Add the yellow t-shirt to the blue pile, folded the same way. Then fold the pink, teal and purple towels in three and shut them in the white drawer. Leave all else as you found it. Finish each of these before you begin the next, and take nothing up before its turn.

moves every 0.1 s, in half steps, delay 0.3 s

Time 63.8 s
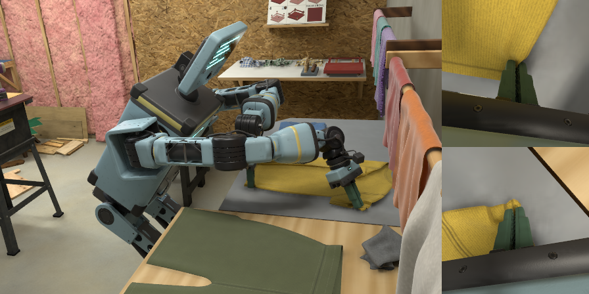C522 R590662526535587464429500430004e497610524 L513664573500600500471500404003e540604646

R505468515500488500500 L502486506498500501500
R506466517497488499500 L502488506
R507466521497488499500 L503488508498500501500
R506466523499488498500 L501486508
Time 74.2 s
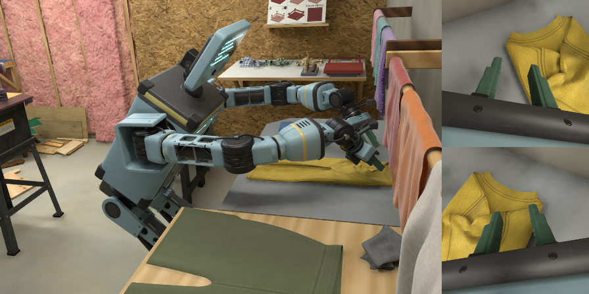C522 R618651563566569529539501408037e506621541 L628652600537571441416499446040e557622689

R513512493 L514510480497506497500
hold
hold
R500500500500500500500
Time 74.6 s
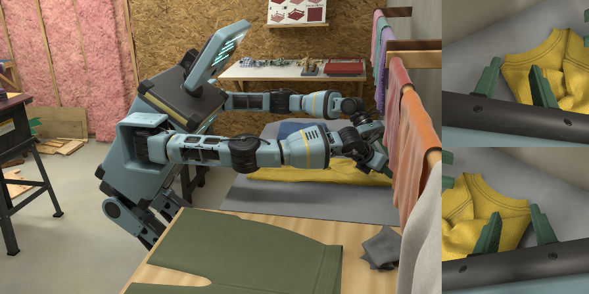C522 R623656560566567535546500411040e510623551 L634656591534567434411500454040e554624674

hold
hold
R500502500 L500502500
R502514499 L502514499
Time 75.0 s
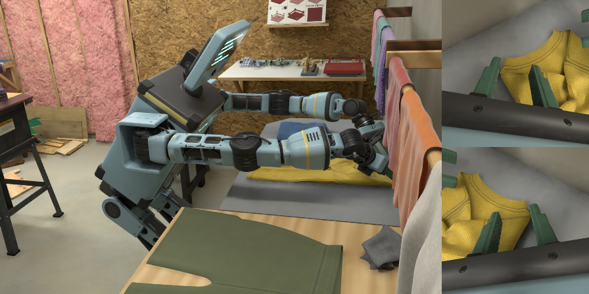C522 R623656560566567535546500411040e511623551 L634656591534567434411500454040e554624674

R504528499 L501528497
R506532498 L501530497
R504526499 L502526499
R502518499
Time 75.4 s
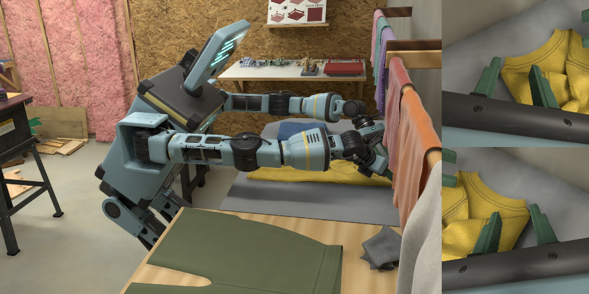C522 R623659560566567535546500411040e511624553 L634659591534567434411500454040e554626673

R501510497 L500506500500500500497
R500508500 L500504500
L502506499
hold
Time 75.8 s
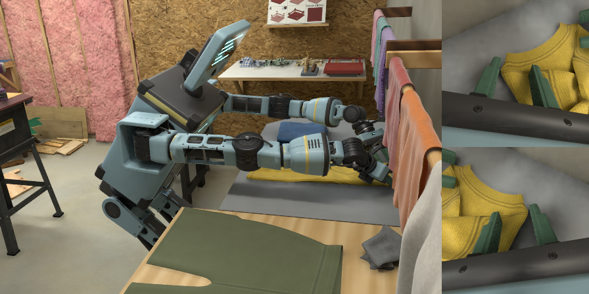C522 R624663560566567535546500411041e512625557 L634662591534567434411500454039e553627672

R500510500 L502506499
hold
hold
R500510500498500501494 L502506499502500499496
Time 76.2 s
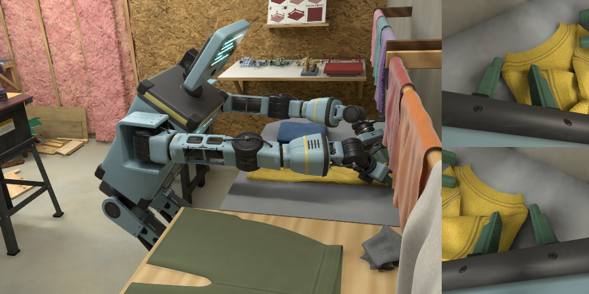C522 R624663560566566535546500411040e512626556 L635662591534567434411500454038e553628672

L499506498
R498510501499500503494 L499508498500500500494
R499510503 L497508499
R499510503499500503493 L497508499503500501494
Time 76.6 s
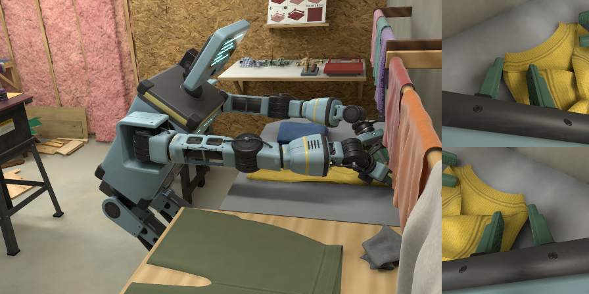C522 R624663560567566535546500411035e512626554 L634662591534567434411500454033e553628672

R497510503 L497508499
R496510501498500501494 L497508499502500499494
R497512503 L497508499
R499512503501500502494 L497508499503500501495
